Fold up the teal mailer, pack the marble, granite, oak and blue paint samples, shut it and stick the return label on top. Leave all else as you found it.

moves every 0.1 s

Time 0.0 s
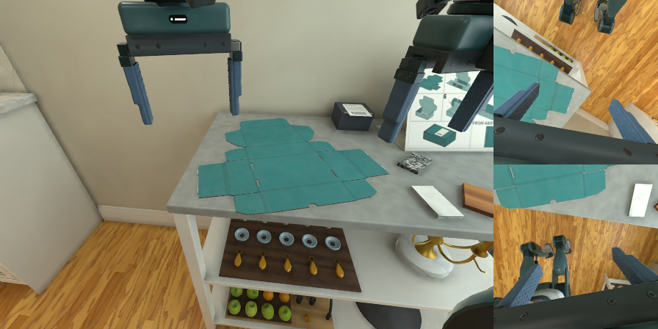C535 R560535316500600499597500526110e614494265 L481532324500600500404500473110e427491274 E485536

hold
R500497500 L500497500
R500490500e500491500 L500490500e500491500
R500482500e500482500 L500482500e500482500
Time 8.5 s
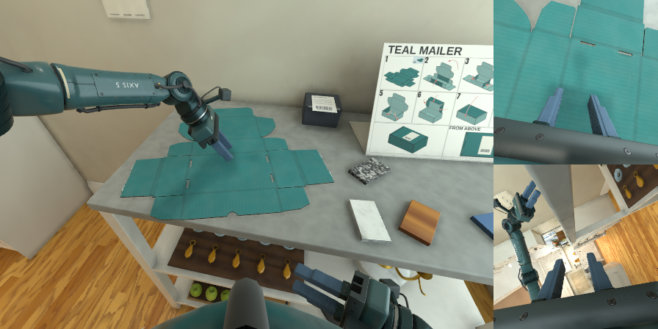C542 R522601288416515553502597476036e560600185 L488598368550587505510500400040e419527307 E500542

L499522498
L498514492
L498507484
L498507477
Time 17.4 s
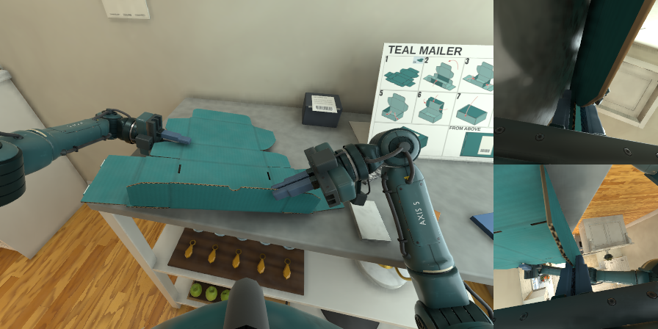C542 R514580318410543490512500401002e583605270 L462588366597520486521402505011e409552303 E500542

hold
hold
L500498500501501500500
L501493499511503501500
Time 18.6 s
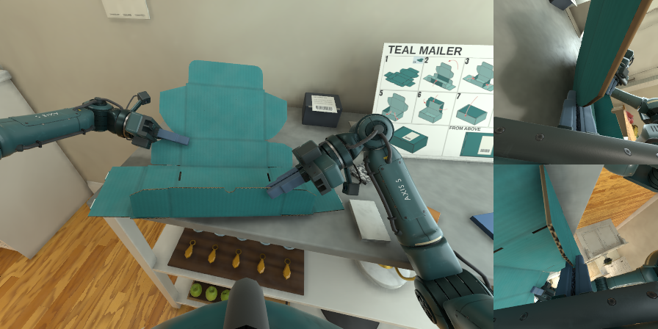C542 R511584321418550474515474405002e585599279 L463583361595530494517432429003e396544295 E500542

R492511510481499490500e501481523 L496512490525502494500
R493511509481500490500e502480521 L497512491522501494500
R494511509481500492500e498482519 L497510492518501495500
R500500500500500500500 L500500501499500500500
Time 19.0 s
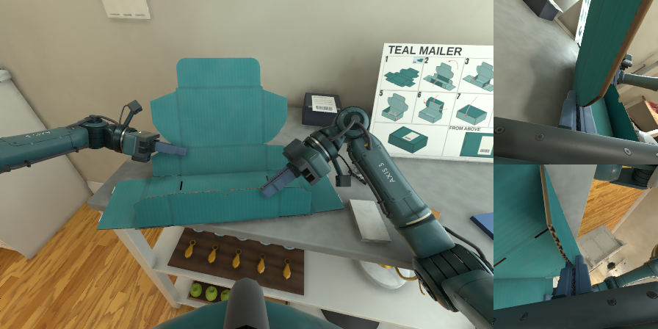C542 R509587324423554465512458410002e585593286 L462588357597526499512452413003e390549290 E500542

hold
hold
hold
hold
hold
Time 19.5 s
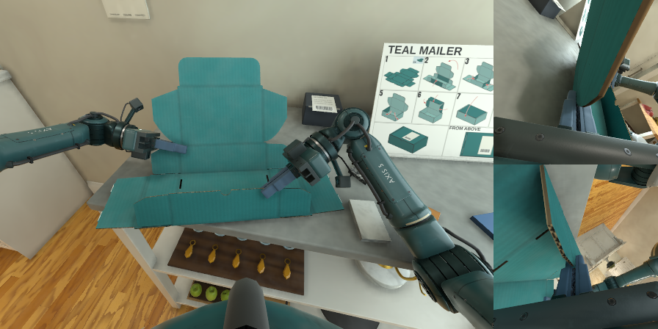C542 R509587324423552464512457410002e585594286 L462586358597526497512446417003e391548291 E500542

Re509493502
R500500500e520484504
Re526477506
Re526475506
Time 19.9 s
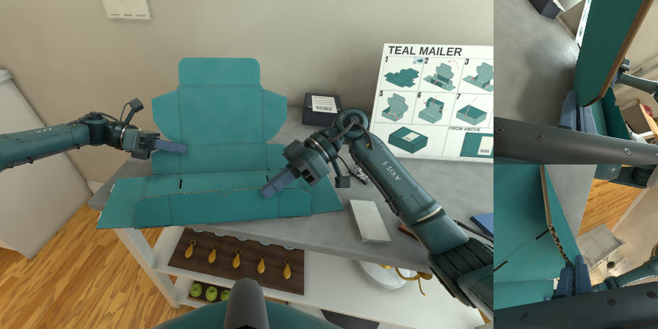C542 R509587324423552464512457410002e592588287 L462586358597526498513446417003e391548291 E500542

Re524474506
R500499500500500500500e521473506
Re519472506
Re517472506
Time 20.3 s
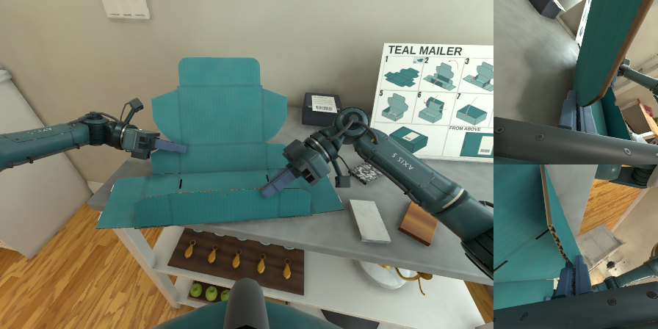C542 R509587324423552464512457410002e601577289 L462586358596526498513446417003e391548291 E500542

Re514472506
Re509480504
R501500500
hold
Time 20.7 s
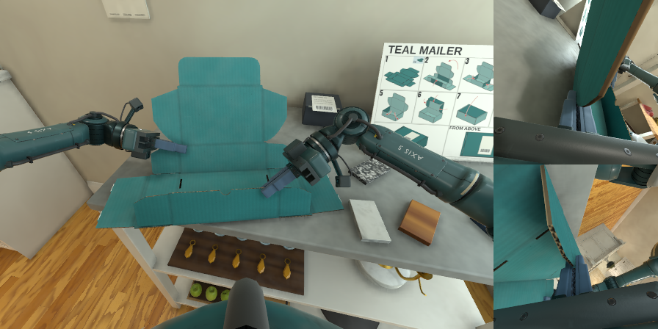C542 R509587324423552464512457410002e605569291 L462586358596526498513446417003e391548291 E500542

hold
R498504503493500497500 L499503498507500499500
R497507506487500495500 L498506496512500498500
R496508507483500495500 L497506495513500498500
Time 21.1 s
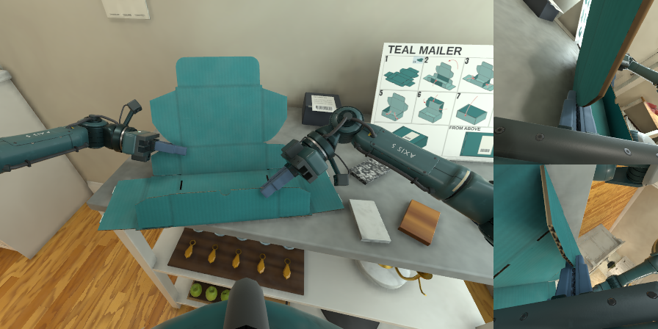C542 R509588325424552460511449415002e602569293 L462587357597525499512452413003e390549290 E500542

R497508507482500496500 L498502496512500499500
R498506505485500498500 L499500497509500501500
R499505503491500498500 L500499498507500500500
R500503500 L500499497508500500500
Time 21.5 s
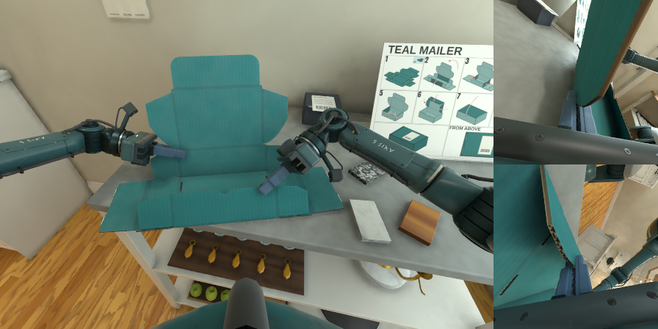C542 R508590327426545450509433426002e596570297 L462588356597525502511463408003e388550287 E500542

R500501498503500499500 L500498496511500501500
R501498494512500501500 L500498493515500501500
R501496491520499501500 L500498491518500502500
R502495488525499502500 L501498491519500502500
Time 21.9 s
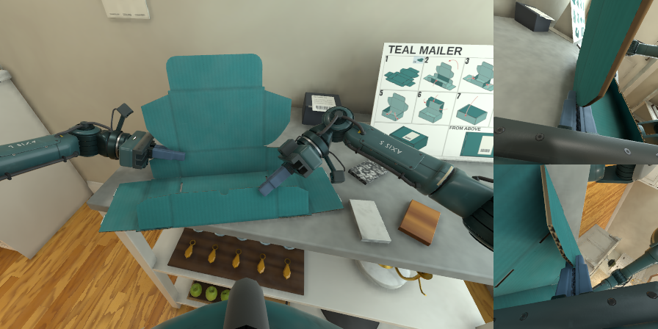C542 R508589326425551457510444417002e600569295 L462587353596526507512481403003e384550283 E500542

R502496488525500502500 L501498492517500501500
R501498492516499501500 L500499495511500501500e494498492
R501500497 L500500498
hold
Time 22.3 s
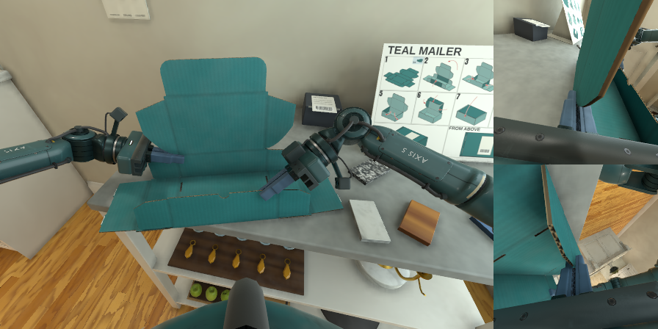C542 R509587323424557470511466407002e606569290 L462587351596527511512497401003e381550279 E500542

hold
R501501499500500499540
R501501499500500499540
R500501500500500499540
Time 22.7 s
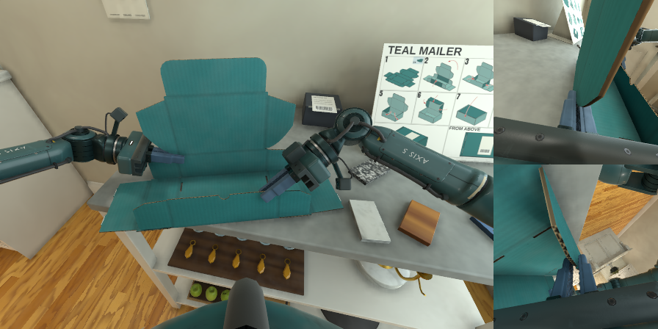C542 R509588322424558470511465407015e606569290 L462587351596527511512497401003e381550279 E500542

R500500501500500500540
R499500501500500500534
hold
R500500500
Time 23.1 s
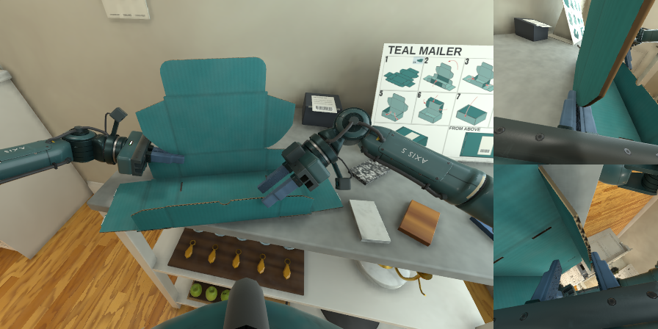C542 R509588322424558469511465407051e606569290 L462587351596526511513497401003e381550279 E500542

hold
R501500500502500501500
R505502499508501508500
R510504498514502516500
